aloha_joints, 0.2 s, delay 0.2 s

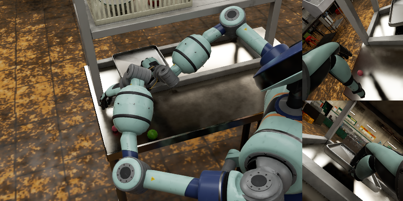R joints 110 35 -124 106 32 -89 114, 656 -265 70, 42 -34 -84, 71 -46 53, 0, tips 16 42 122, 21 56 124, 4 53 125, -13 53 122. L joints 77 12 -58 91 40 -102 59, 609 1 118, 0 0 -100, -100 0 0, 96, tips 15 12 123, 21 -106 124, 4 -106 125, -13 -107 122. Torso joints 165. Camera 22 736 960, 40 -64 -66, -88 -47 -7
[1.350, 0.207, -1.020, 1.594, 0.696, -1.789, 1.033, 1.00, 0.015, 0.012, 0.123, 0.021, -0.106, 0.124, 0.004, -0.106, 0.125, -0.013, -0.107, 0.122, 1.911, 0.616, -2.169, 1.850, 0.559, -1.557, 1.998, 0.00, 0.016, 0.042, 0.122, 0.021, 0.056, 0.124, 0.004, 0.053, 0.125, -0.013, 0.053, 0.122, 0.165]

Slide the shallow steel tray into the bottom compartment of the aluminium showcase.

[1.350, 0.208, -1.020, 1.594, 0.696, -1.789, 1.033, 1.00, 0.015, 0.012, 0.123, 0.021, -0.106, 0.124, 0.004, -0.106, 0.125, -0.013, -0.107, 0.122, 1.899, 0.612, -2.159, 1.833, 0.578, -1.558, 2.000, 0.00, 0.013, 0.068, 0.108, 0.019, 0.036, 0.115, 0.005, 0.041, 0.119, -0.012, 0.047, 0.120, 0.165]
